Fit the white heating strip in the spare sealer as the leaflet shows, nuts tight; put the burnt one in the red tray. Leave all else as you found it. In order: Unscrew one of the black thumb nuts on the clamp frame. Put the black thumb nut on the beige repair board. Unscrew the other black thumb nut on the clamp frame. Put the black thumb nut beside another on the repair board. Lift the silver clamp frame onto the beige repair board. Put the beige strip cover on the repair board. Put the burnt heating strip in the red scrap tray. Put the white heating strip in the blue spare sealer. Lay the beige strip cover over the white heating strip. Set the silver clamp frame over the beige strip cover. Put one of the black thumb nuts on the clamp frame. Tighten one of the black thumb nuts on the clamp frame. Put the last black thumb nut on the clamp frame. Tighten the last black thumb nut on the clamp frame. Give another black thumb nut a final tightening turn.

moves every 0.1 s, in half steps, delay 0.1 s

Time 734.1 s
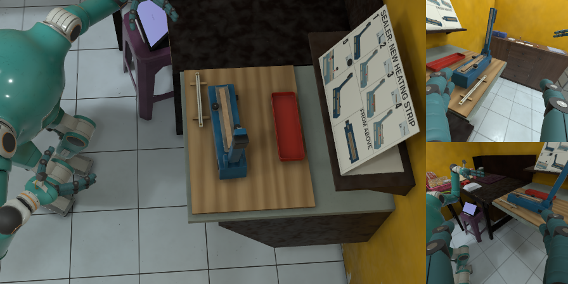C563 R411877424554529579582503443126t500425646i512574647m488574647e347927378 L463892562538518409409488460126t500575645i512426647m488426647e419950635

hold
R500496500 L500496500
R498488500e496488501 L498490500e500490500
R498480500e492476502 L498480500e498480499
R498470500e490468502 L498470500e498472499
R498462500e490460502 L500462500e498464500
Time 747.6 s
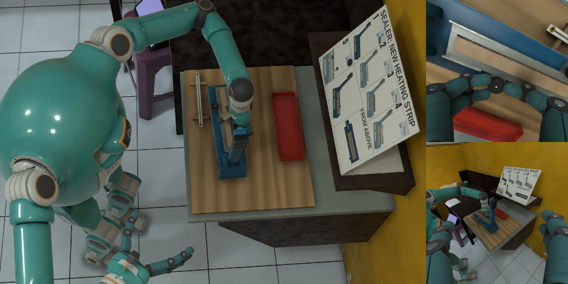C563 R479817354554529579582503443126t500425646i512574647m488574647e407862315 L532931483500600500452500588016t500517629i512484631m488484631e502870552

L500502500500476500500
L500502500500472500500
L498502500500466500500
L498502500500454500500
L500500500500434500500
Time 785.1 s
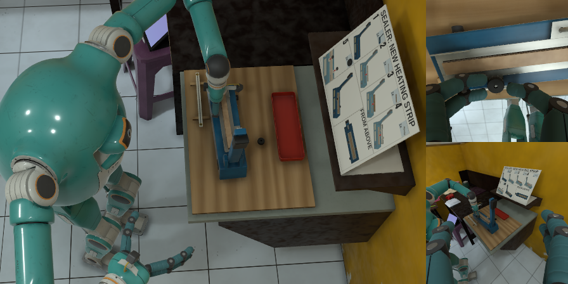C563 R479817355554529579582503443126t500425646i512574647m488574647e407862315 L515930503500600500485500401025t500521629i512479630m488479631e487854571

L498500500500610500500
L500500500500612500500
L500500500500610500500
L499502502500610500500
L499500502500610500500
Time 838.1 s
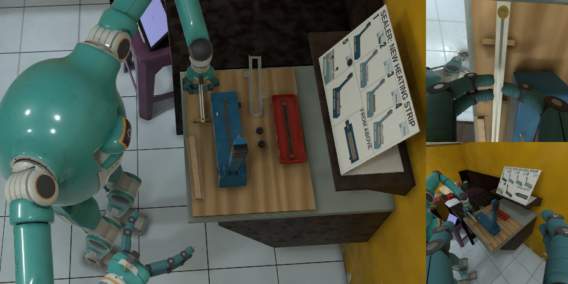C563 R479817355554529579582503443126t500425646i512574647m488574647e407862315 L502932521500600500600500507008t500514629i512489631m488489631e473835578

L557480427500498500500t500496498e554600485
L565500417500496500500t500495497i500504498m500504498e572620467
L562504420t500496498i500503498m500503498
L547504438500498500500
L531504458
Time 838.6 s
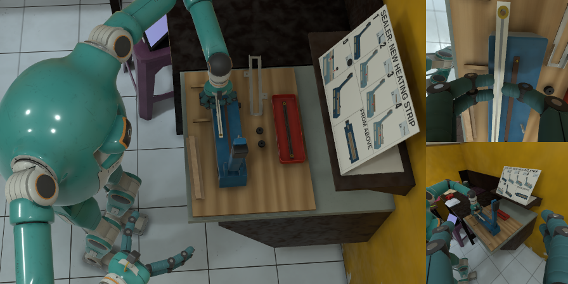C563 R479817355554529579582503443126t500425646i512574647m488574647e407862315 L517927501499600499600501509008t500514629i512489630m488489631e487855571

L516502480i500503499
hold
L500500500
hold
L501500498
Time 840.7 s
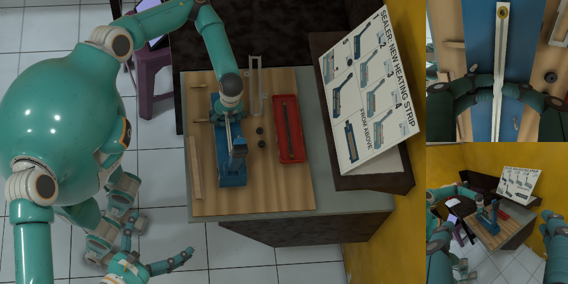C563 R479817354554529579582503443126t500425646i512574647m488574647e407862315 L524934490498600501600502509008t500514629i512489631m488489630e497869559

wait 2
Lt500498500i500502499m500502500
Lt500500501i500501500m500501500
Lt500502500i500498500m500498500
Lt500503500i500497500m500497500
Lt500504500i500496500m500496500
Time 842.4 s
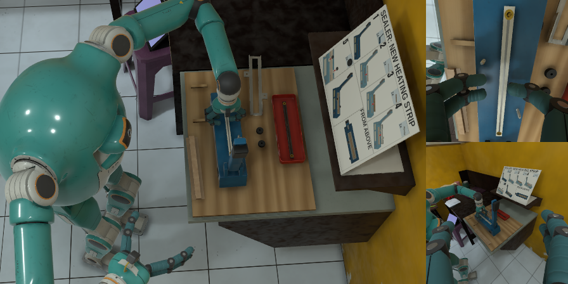C563 R479817355554529579582503443126t500425646i512574647m488574647e407862315 L520929489498600501600502509025t500521629i512479630m488478630e497867559

L420488463t500500499i500502500m500502500
L422504465499498502500t500503501i500499501m500500501
L427528468499498502500t500499500i500501500m500502500
L441552475499498502500t500501501i500500501m500500501
L461568482499498502500
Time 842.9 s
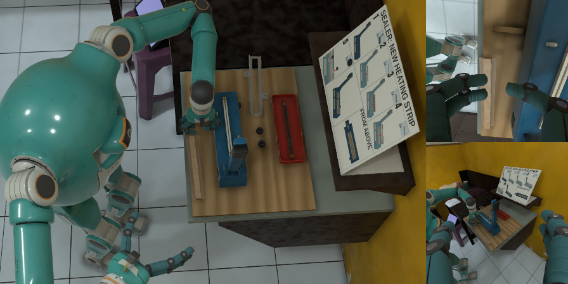C563 R479817354554529579582503443126t500425646i512574647m488574647e407862315 L499931479497600500599503511023t500520629i512480630m488480630e498873555

L479566488499498502500
L488550494
L495530497
L498512499
hold
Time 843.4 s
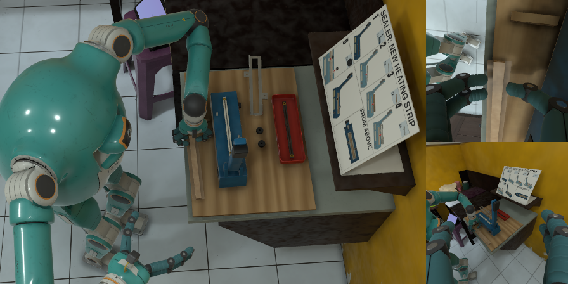C563 R479817355554529579582503443126t500425646i512574647m488574647e407862315 L495945477496600499599504512024t500521629i512480631m488480631e496883552

hold
hold
L503512495t500502501i500499500m500499500
L504522491
L502524491t500502500
L501522496
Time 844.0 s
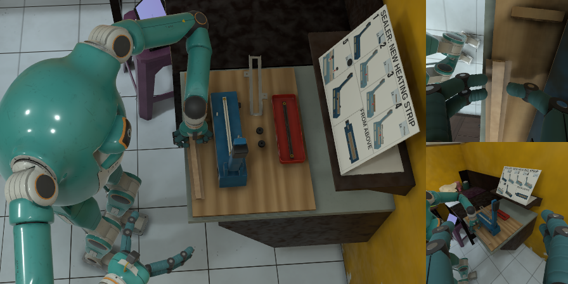C563 R479817355554529579582503443126t500425646i512574647m488574647e407862315 L495947476495600499599505512025t500522630i512479631m488479631e495885551

L500520498
L500516498
L500510500
hold
Lm500499500
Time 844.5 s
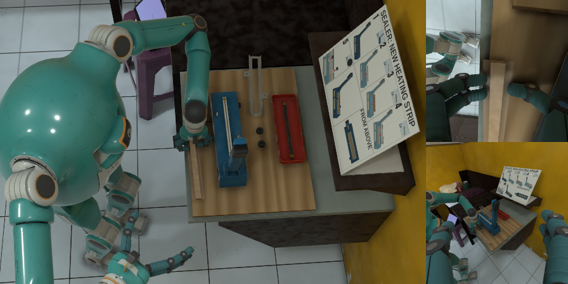C563 R479817355554529579582503443126t500425646i512574647m488574647e407862315 L495951476496600499599504512026t500522629i512479631m488479631e494887551

Lt500500501i500499500
Lt500496501i500504500m500504500
Lt500495501i500505500m500505500
hold
Li500505500m500502500
Lt500498501i500499500m500499500
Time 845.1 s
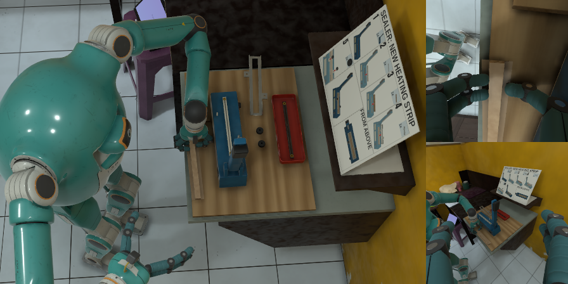C563 R479817354554529579582503443126t500425646i512574647m488574647e407862315 L496951476496600499599504512019t500518628i512482631m488482631e494887551

Lt500498501m500499500
Lt500498501
Lt500497501
hold
Lt500500501
Lt500501500i500502499m500502499
Lt500498499i500505498m500505498
Lt500496498i500506498m500506498
L500502500496500501500
L500498500494500499500
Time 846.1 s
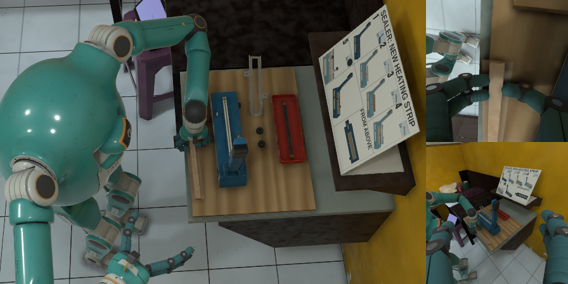C563 R479817354554529579582503443126t500425646i512574647m488574647e407862315 L495952476496600499599504512014t500514628i512483630m488483630e494888551

L500486500t500495498
L500470500498500500500m500505498
L500452500i500504499e513470505
L501440504e518464506
L504422507e518456508
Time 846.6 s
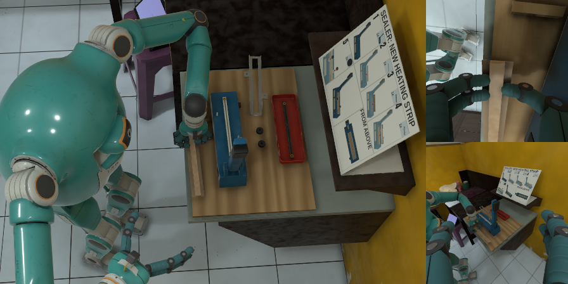C563 R479817355554529579582503443126t500425646i512574647m488574647e407862315 L496943476496600496599504512014t500514628i512484630m488484630e495884553

L506414515
L513426540
L520452567502502500500
L528478584501502498500
L537496588500502498500
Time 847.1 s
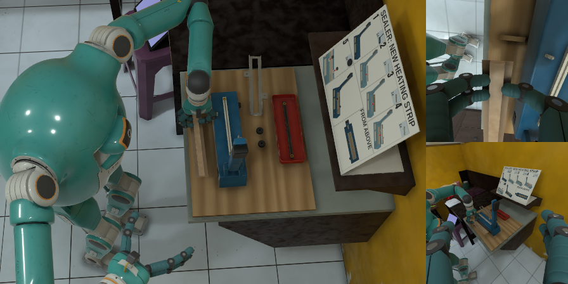C563 R479817354554529579582503443126t500425646i512574647m488574647e407862315 L499925487497600496599503511014t500514628i512484630m488484630e495868561

L551504579498502499500
L561506562495502497500
L555506543
L540504524498500499500
L521502510
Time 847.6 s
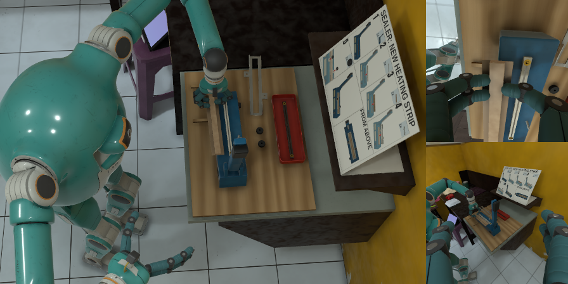C563 R479817355554529579582503443126t500425646i512574647m488574647e407862315 L513926504499600494600502510014t500514628i512484630m488484630e483852574

hold
hold
hold
L515502503
L528504504
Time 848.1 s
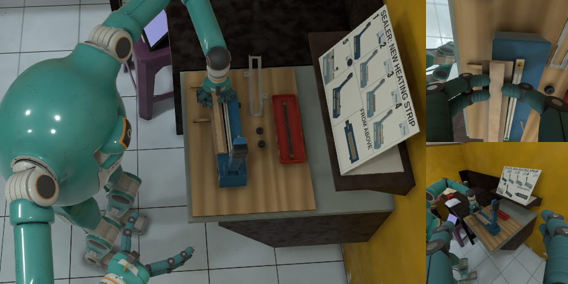C563 R479817355554529579582503443126t500425646i512574647m488574647e407862315 L515927505499600493600502510014t500514628i512484630m488484630e483852574

L536508506
L538512506
L526516504
L508518500
L502512500
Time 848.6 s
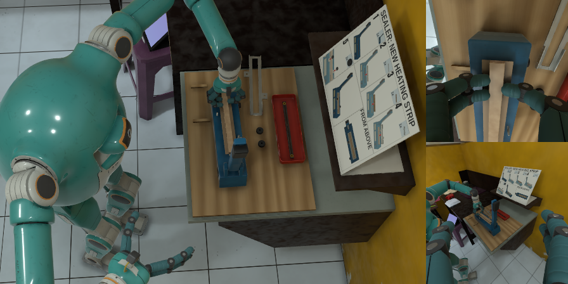C563 R479817355554529579582503443126t500425646i512574647m488574647e407862315 L523930506499600493599502510014t500514628i512484630m488484630e485856572

hold
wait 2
L498504500
L498508500
L500510500
L500510500502500500500
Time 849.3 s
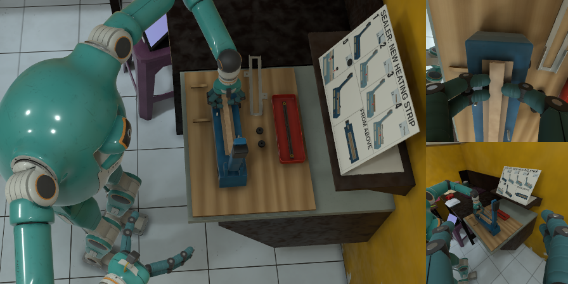C563 R479817354554529579582503443126t500425646i512574647m488574647e407862315 L523932506499600493600502510014t500514628i512484630m488484630e485857572

L500508500508500500500
L502506500511500502500
L501504498508500500500
hold
hold
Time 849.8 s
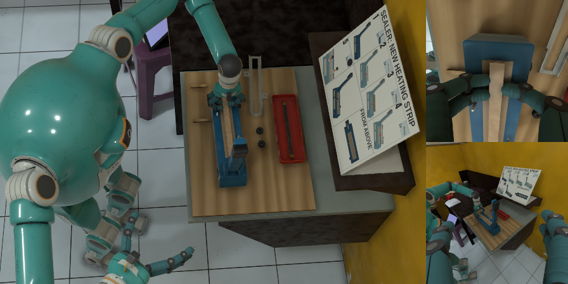C563 R479817354554529579582503443126t500425646i512574647m488574647e407862315 L523934506499600499600501510014t500514628i512484630m488484630e487860570

hold
L500500500502500501500t500497499i500503499m500502499
Lt500499500i500501500m500501500
Lt500502500i500498500m500498500
L500496502498500499500t500503500i500497500m500497500
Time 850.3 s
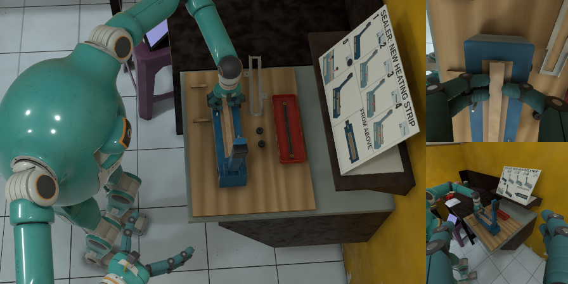C563 R479817354554529579582503443126t500425646i512574647m488574647e407862315 L523934506498600501599502510014t500515629i512483630m488483630e488861569

L503482503t500504500i500496500m500496500
L509470510t500509501i500492500m500492500
L526472533500502500500t500515502i500487500m500487500
L544482558500504502500t500514502
L553490570499506502500
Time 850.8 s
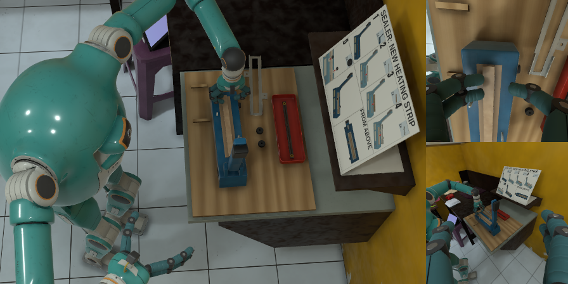C563 R479817354554529579582503443126t500425646i512574647m488574647e407862315 L527928511499600500600501509036t500527630i512473631m488473630e486856571

L556492573498506500500m500497500
L558494573500506500500
L558500573502506500500t500500499
L553520568502506500500
L546544559500506500500
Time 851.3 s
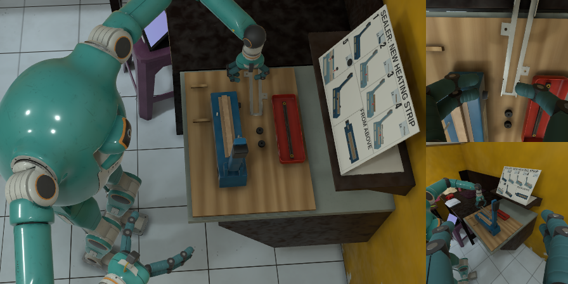C563 R479817354554529579582503443126t500425646i512574647m488574647e407862315 L542927531498600500600502503048t500533630i512468631m488468630e484852573

L535564543500506500500
L523572530
L514560517502504500500
L509540510
L503520505
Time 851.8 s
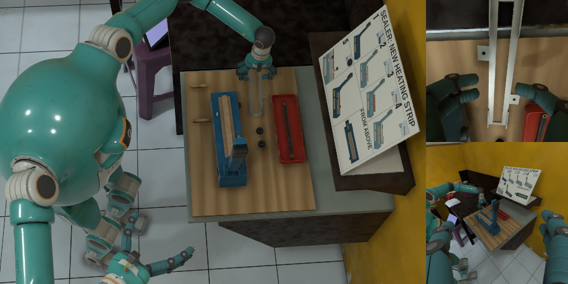C563 R479817355554529579582503443126t500425646i512574647m488574647e407862315 L550943540497600500600503499047t500533630i512468631m488468630e486862570

hold
hold
hold
L503510493
L505520485
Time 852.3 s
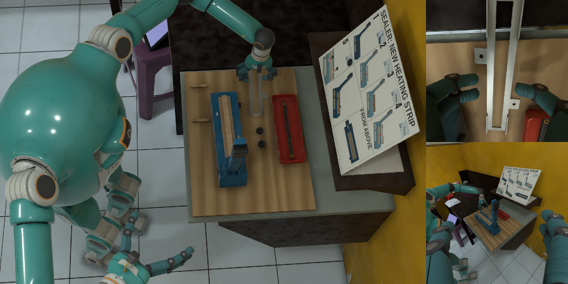C563 R479817355554529579582503443126t500425646i512574647m488574647e407862315 L550945541497600500600503499047t500533630i512468631m488468630e487863570

L505522487
L503520493
L501518496
L500518498
L500510500
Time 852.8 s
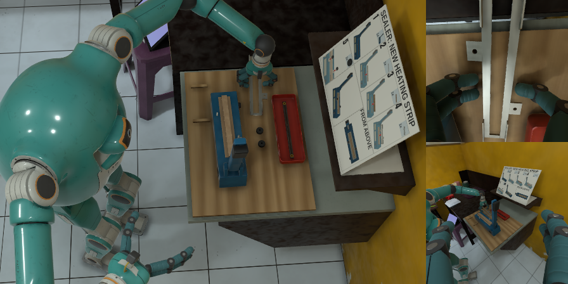C563 R479817355554529579582503443126t500425646i512574647m488574647e407862315 L551951538497600500600503499047t500533630i512468631m488468630e488867568

hold
hold
Lt500496500i500505500m500505500
hold
Li500505500
Lt500494500i500505500m500505500
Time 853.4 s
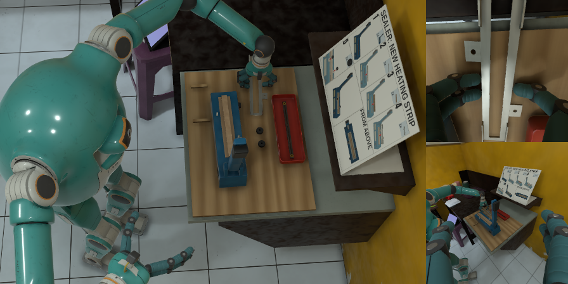C563 R479817354554529579582503443126t500425646i512574647m488574647e407862315 L551951538497600500600503499041t500530629i512472631m488472630e488868568

Li500505500m500505500
Li500505500
Lt500499499i500501499m500501499
Lt500497499i500502499m500502499
hold
Lt500496499i500503499m500503499
L500500500
hold
L500498500
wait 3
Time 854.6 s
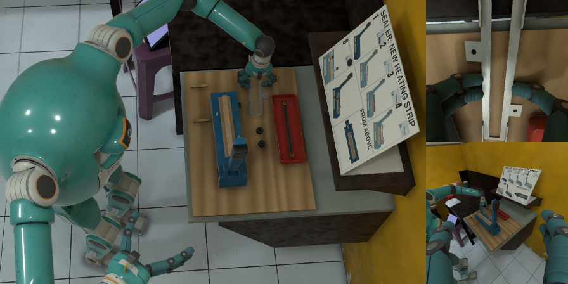C563 R479817355554529579582503443126t500425646i512574647m488574647e407862315 L551951538497600500600503499037t500528630i512474631m488474631e488868568

Lt500495498i500505499m500505499
hold
Lt500493497i500506498m500506498
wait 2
L500496500t500491497i500507497m500507497
L500492500
L500484500t500490496i500508497m500508497
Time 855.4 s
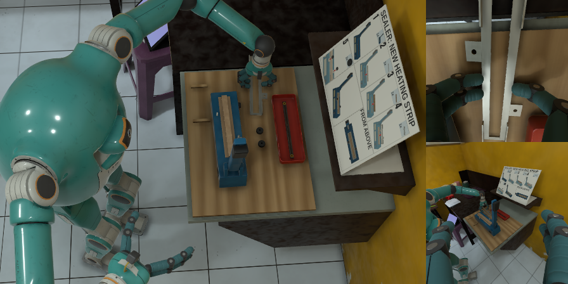C563 R479817355554529579582503443126t500425646i512574647m488574647e407862315 L551951538497600500600503499037t500528630i512474631m488474631e488868568

L500472500
L499452496
L496434491
L494418483
L487412472
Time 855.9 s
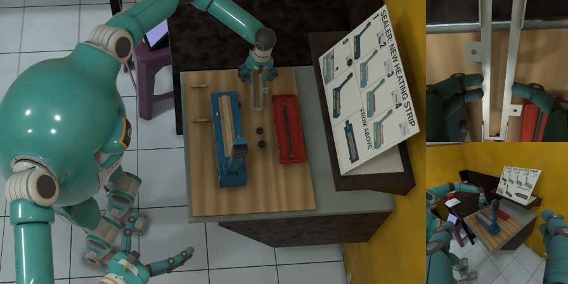C563 R479817355554529579582503443126t500425646i512574647m488574647e407862315 L550938537497600500600503499037t500528630i512474631m488474631e487862570

L478428448500496500500
L468456425500494500500
L463482412500494500500e517500486
L462496406498494500500
L462502404498494500500
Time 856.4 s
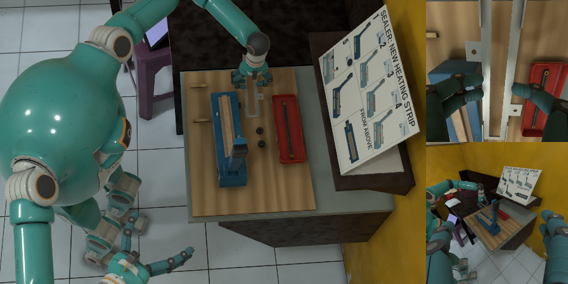C563 R479817355554529579582503443126t500425646i512574647m488574647e407862315 L543925519498600500600502503037t500528630i512474631m488474631e489855569

L462504404500494500500
L462502406500494500500
L463502410498494500500
L472502431498496500500
L481502455500498500500
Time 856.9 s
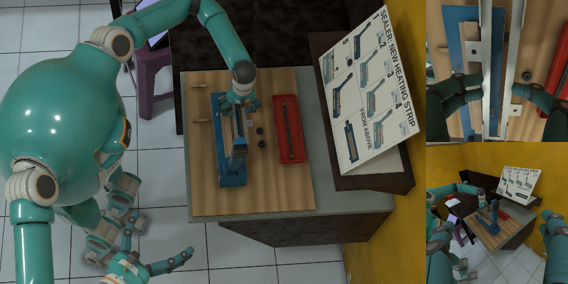C563 R479817354554529579582503443126t500425646i512574647m488574647e407862315 L532926493498600499600502508037t500528630i512474631m488474631e497864560

L491500478
hold
hold
hold
L486502493500498498500
L472504486
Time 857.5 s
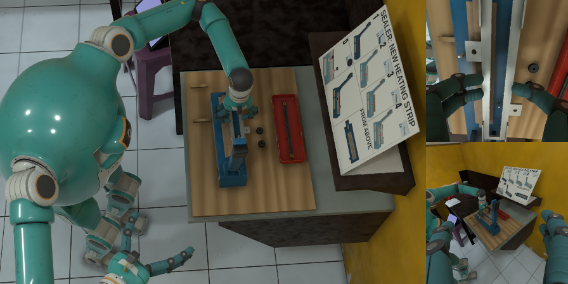C563 R479817355554529579582503443126t500425646i512574647m488574647e407862315 L531926489498600499600502509037t500528630i512474631m488474631e499866557

L468508485
L477510489
L488506493
hold
L500500500
